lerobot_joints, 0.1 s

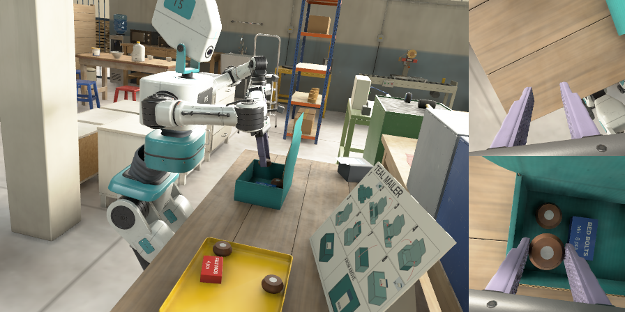R joints 96 10 -86 108 -97 97 -76, 397 15 95, 25 -3 -97, -11 -99 1, 50. L joints 114 76 -83 131 -71 101 -142, 332 289 182, 16 -6 -99, -35 -94 0, 40. Torso joints 250. Base. Camera 512 -1401 579, -16 94 -32, 98 20 9
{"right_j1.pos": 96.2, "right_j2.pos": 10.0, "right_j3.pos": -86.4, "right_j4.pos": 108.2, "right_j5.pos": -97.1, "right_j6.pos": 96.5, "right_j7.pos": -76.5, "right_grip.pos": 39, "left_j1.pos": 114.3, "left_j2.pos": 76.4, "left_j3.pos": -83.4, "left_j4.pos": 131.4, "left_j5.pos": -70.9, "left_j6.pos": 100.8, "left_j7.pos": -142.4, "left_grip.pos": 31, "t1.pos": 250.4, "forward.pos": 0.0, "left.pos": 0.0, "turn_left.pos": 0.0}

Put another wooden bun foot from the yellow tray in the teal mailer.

{"right_j1.pos": 92.3, "right_j2.pos": 10.3, "right_j3.pos": -90.6, "right_j4.pos": 109.1, "right_j5.pos": -102.4, "right_j6.pos": 92.9, "right_j7.pos": -75.8, "right_grip.pos": 35, "left_j1.pos": 114.3, "left_j2.pos": 76.5, "left_j3.pos": -83.3, "left_j4.pos": 131.4, "left_j5.pos": -70.9, "left_j6.pos": 100.7, "left_j7.pos": -142.5, "left_grip.pos": 31, "t1.pos": 250.5, "forward.pos": -0.1, "left.pos": -0.1, "turn_left.pos": 0.0}
